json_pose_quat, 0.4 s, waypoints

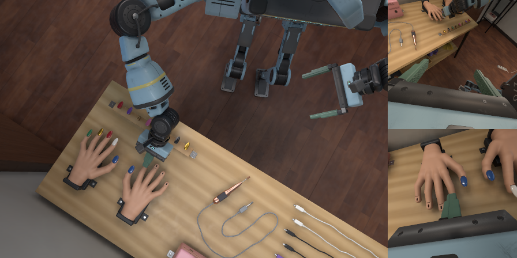R 670 -420 50, 64 -28 -71, -38 -92 2, 0. L 405 49 269, 21 -72 -66, -95 -31 4, 110. Camera 684 -252 1069, -16 -2 -99, -16 99 0
{"right": {"position": [0.670, -0.420, 0.050], "rotation": [0.081, 0.909, -0.177, 0.370], "gripper": 0.000}, "left": {"position": [0.405, 0.049, 0.269], "rotation": [0.255, 0.741, -0.531, 0.322], "gripper": 0.110}}

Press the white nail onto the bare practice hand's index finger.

{"right": {"position": [0.668, -0.420, 0.032], "rotation": [0.077, 0.910, -0.174, 0.368]}, "left": {"position": [0.405, 0.049, 0.268]}}
